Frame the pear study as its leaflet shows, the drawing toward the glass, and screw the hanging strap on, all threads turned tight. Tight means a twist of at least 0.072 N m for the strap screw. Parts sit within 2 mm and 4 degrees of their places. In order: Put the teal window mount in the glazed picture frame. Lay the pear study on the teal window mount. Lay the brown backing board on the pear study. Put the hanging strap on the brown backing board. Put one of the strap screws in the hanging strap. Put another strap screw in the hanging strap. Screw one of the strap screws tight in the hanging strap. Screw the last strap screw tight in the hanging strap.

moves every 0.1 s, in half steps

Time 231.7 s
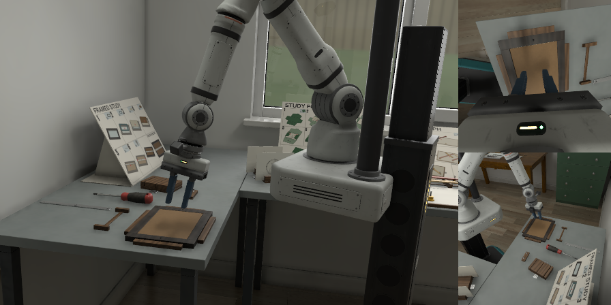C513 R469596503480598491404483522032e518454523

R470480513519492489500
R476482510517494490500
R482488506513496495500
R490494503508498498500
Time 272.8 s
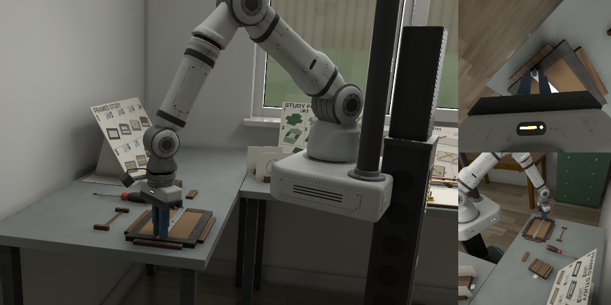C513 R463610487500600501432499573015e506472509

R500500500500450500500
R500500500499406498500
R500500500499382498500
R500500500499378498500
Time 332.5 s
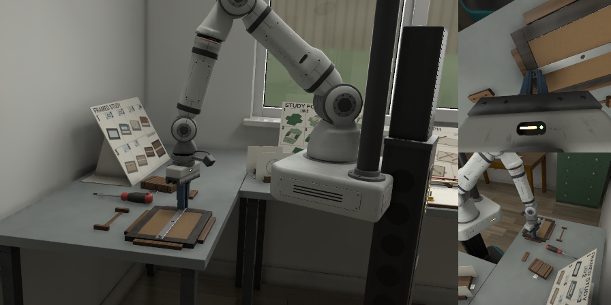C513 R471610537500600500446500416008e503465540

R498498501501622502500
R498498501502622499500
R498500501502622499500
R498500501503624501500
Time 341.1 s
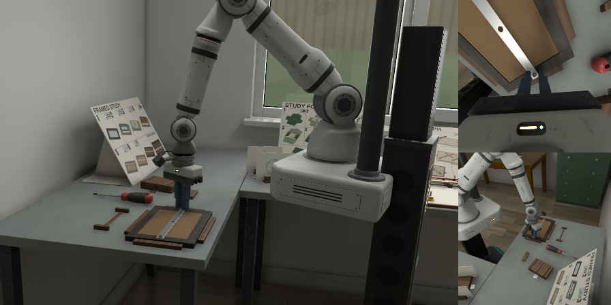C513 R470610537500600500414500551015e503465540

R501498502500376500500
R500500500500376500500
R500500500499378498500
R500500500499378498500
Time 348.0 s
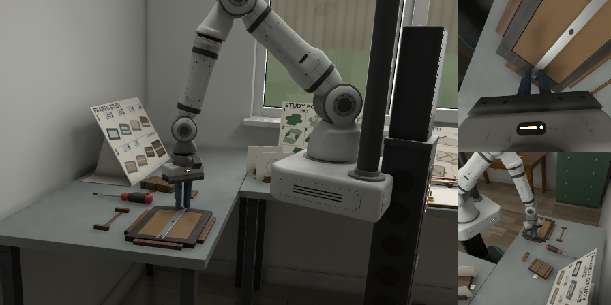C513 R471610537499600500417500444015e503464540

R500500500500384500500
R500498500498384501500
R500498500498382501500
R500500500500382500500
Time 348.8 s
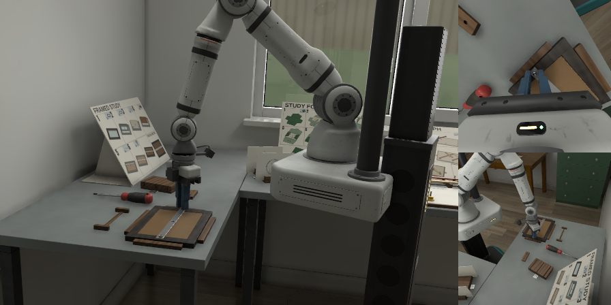C513 R471610537500600500572500431015e503465540

R500498500499382498500
R501498502499384498500
R500500500498384501500
R500500500498382501500
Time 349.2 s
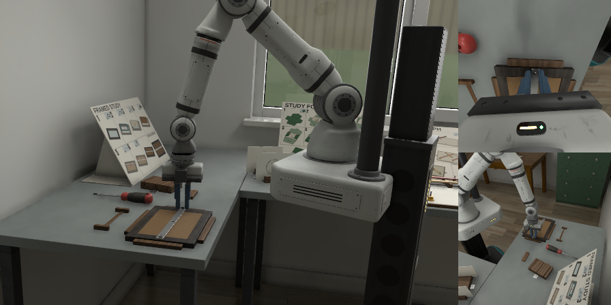C513 R471610537501600500600499497015e503465540

R500500500498382501500
R500500500500392500500
R500502500500430500500
R500504500
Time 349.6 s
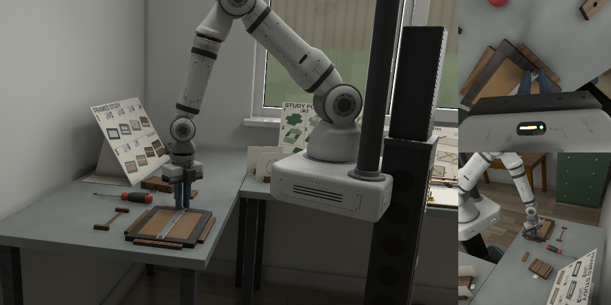C513 R471610537501600500576499565015e503465540

hold
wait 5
R501502502
hold
hold
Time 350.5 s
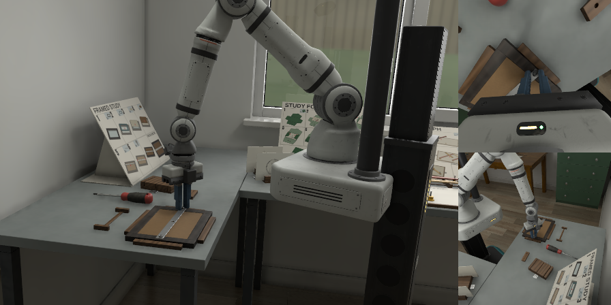C513 R471611537501600500576500565015e503465540

R500502500500500500485
hold
hold
hold
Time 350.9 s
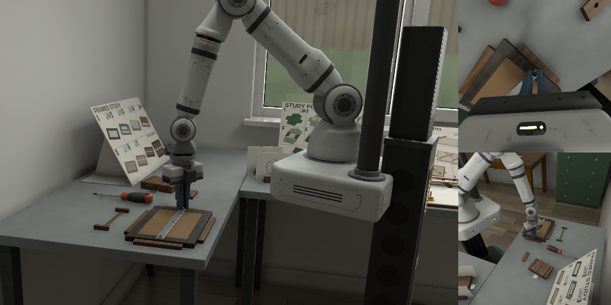C513 R471611537501600500576500565008e503465540

R500502500
hold
hold
hold
R500500500
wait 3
R500500500500536500500
R500500500500574500500
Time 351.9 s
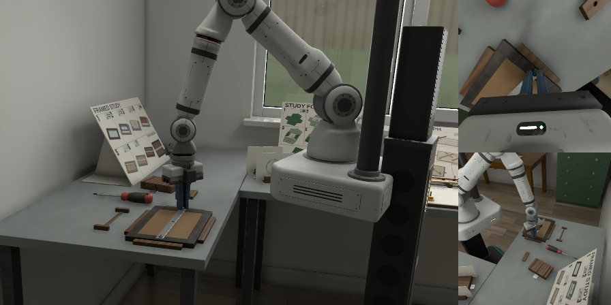C513 R471611537501600500577500563008e503465540

R500500500502592499500
R500500500502588499500
R500500500500568500500
R500500500500546500500
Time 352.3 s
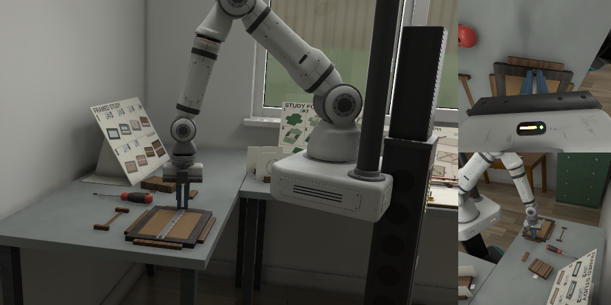C513 R471611537500600500600500502008e503465540

R500500500500534500500
R500500500500530500500
R500500500500530500500
R500500500500534500500
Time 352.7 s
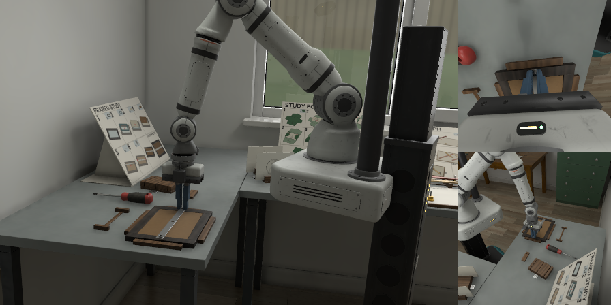C513 R471611537500600500598500479008e503465540

R500500500500556500500
R500500500500578500500
R500500500500590500500
R500500500502588499500
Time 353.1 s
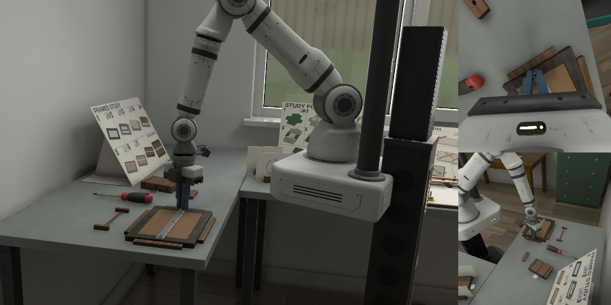C513 R471611537500600499575500434008e503465540

R500500500500568500500
R500500500500546500500
R500500500500534500500
R500500500500530500500
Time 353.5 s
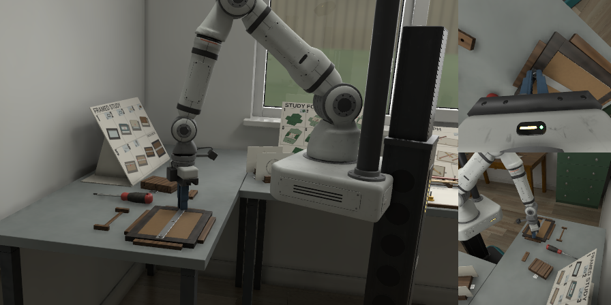C513 R471611537500600500545500410008e503465540

R500500500500530500500
R500500500500534500500
R500500500500554500500
R500500500500578500500
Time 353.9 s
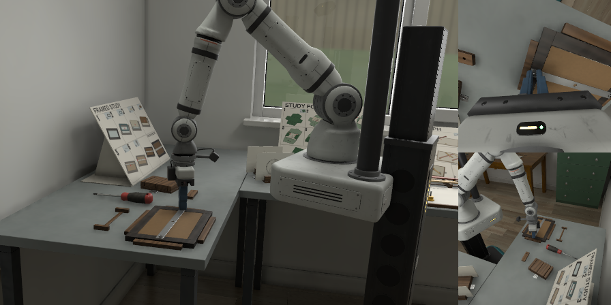C513 R471611537499600500518500402008e503465540

R500500500500590500500
R500500500500592500500
R500500500500594500500
R500500500500590500500
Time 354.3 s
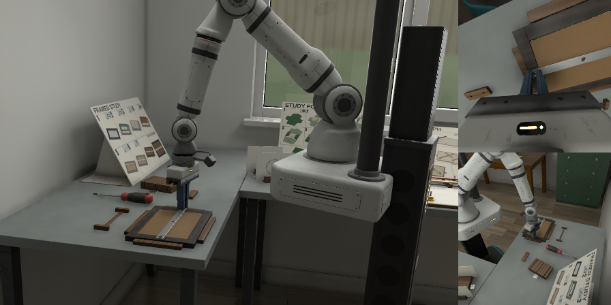C513 R471611537499600500454500411008e503465540

R500500500500568500500
R502500499500546500500
R500500500500494500500
hold
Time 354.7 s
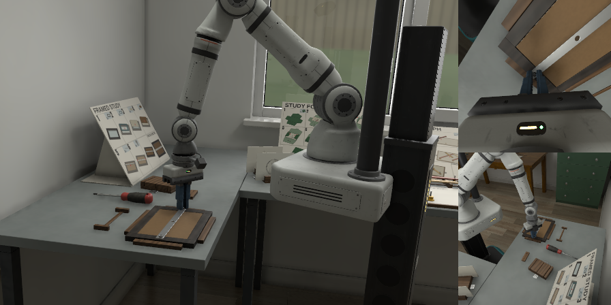C513 R471611537499600500430500429008e503465540

hold
hold
hold
R500500500500500500510
R500500500500500500507
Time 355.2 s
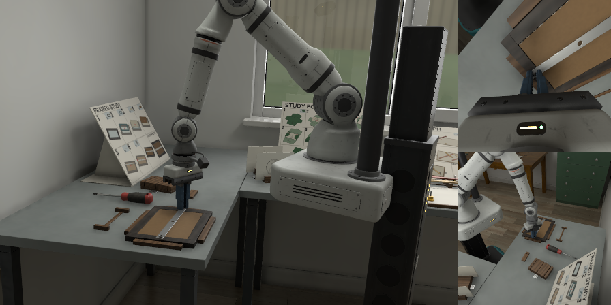C513 R471611537499600500434500425008e503465540

hold
hold
R500498500500498500500
R500494500500482500500
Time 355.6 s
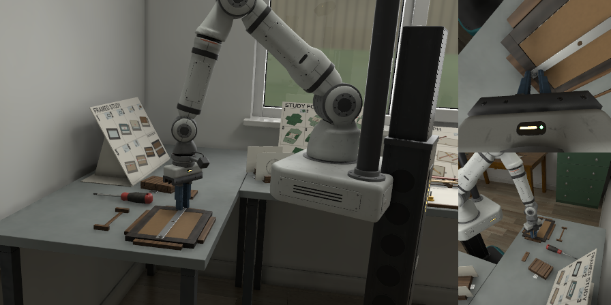C513 R471611537499600500435500424015e503465540

R500486500500460500500
R495484496500436500500
R489486490500422500500
R483492482500414500500
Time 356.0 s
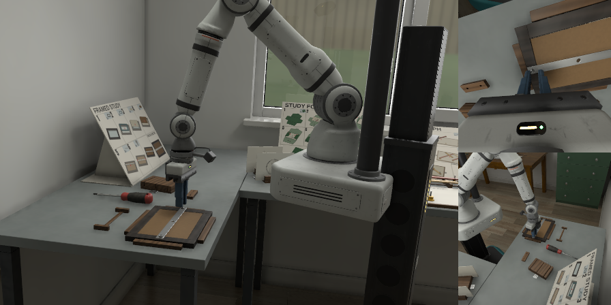C513 R469608536499600500477500403015e504463540

R478496478500410500500
R477500477500410500500
R476500479500410500500
R478500478500410500500
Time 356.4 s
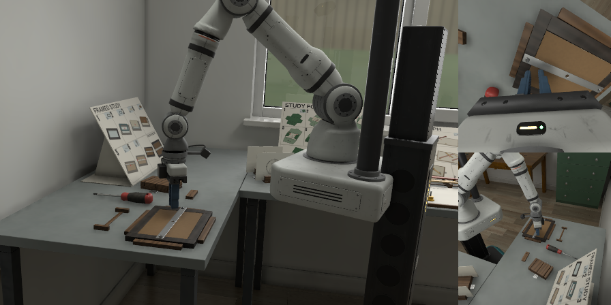C513 R464608531499600500541500409015e504464537

R477500477500410500500
R478500478500416500500
R479500480499422498500
R485500486499438498500
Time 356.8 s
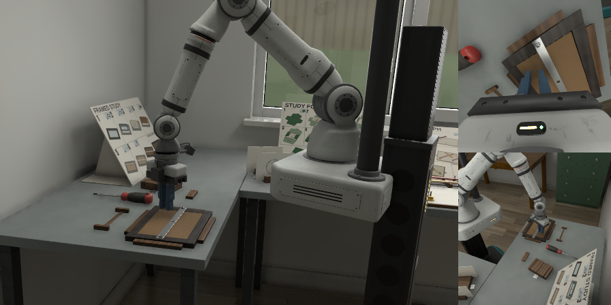C513 R460608527500600500585500447015e502466534

R489498490500458500500
R494498494499478503500
hold
R500500500500500500500
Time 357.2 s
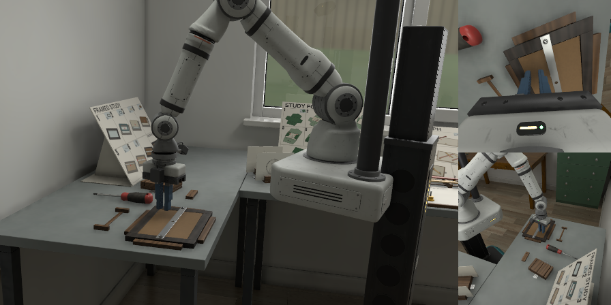C513 R459607526499600500591500460015e502467534

hold
hold
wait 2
R513500513
R528500528
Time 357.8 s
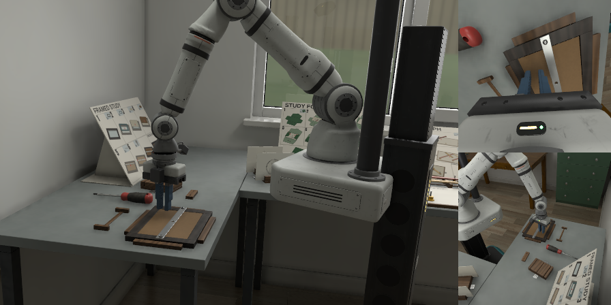C513 R460608526500600500591500459015e502467534

R542500540
R547500544
R542504540
R532506530
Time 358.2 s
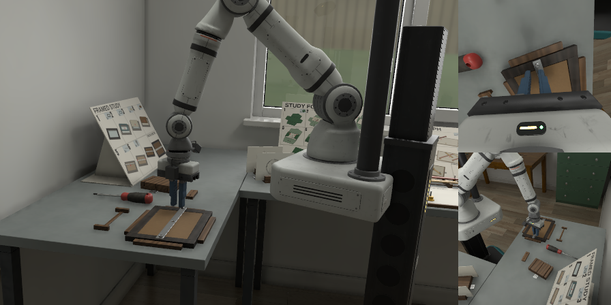C513 R468608535500600500591500459015e504463539

R518514515
R508518505
R501514502
R500504500
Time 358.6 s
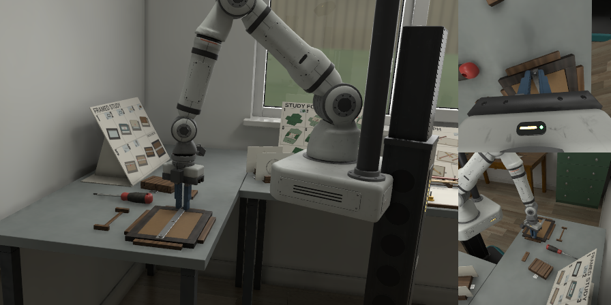C513 R471611537500600500591500459015e503465540

hold
R500502500500500500485
hold
hold
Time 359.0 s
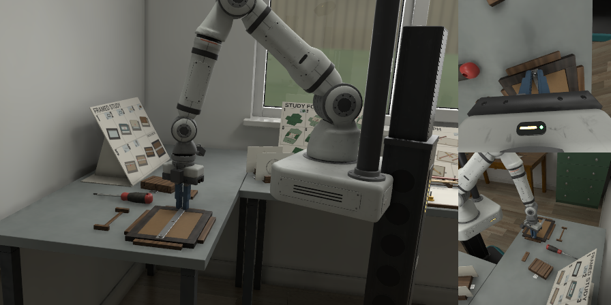C513 R471611537500600500591500459009e503465540

hold
hold
hold
R500502500500546500500
R500502500500592500500
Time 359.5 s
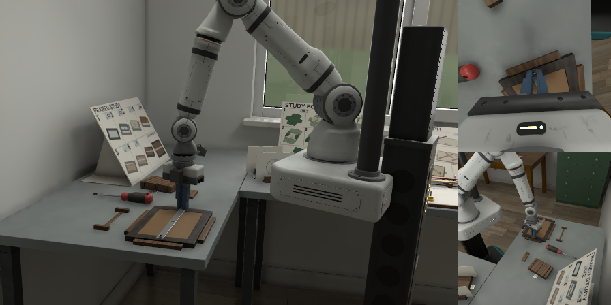C513 R471611537499600500586500449008e503465540

R500502500500612500500
R500502500502614499500
R500502500502616499500
R500502500500616500500
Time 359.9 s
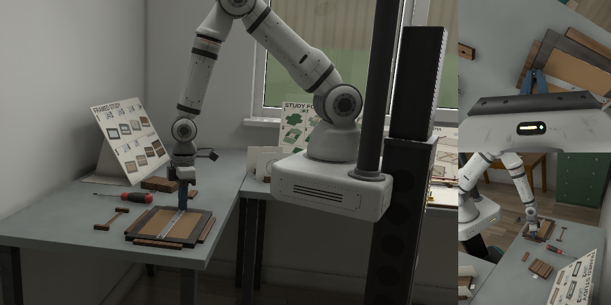C513 R471611537500600500523501403008e503465540

R500502500500616500500
R500502500500616500500
R500502500502614499500
R500502500502606499510
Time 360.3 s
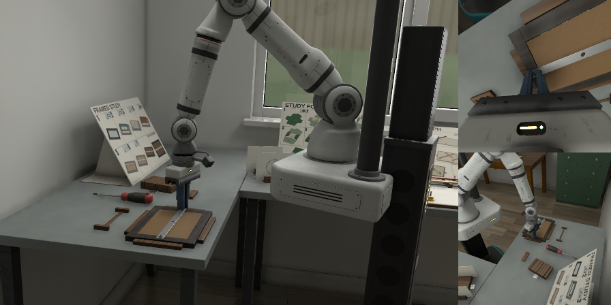C513 R471611537500600500444500417008e503465540

R500502500500570500507
hold
hold
R497502499500492500500
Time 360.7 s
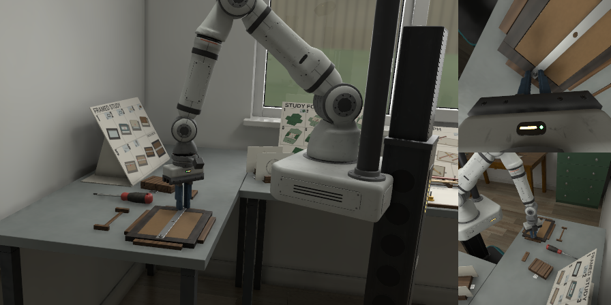C513 R471611537500600500421500439015e503465540

R497502499500454500500
R497502499500414500500
R502502499500390500500
R502502499500386500500
